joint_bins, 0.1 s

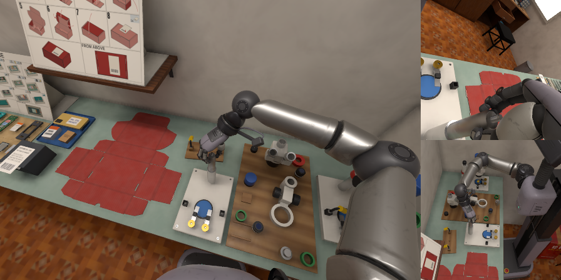R joints 88 37 89 102 -61 -68 -59, 406 23 202, 0 -1 -100, -46 89 -1, 19, tips 12 23 104, 20 54 105, 6 55 106, -8 34 55. Torso joints 820. Base. Camera 123 4 684, 59 5 -81, 8 -100 0

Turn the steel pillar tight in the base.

138 135 117 144 101 146 183 11 128 129 128 128 127 128 128 127 128 128 128 128 128 128 128 128
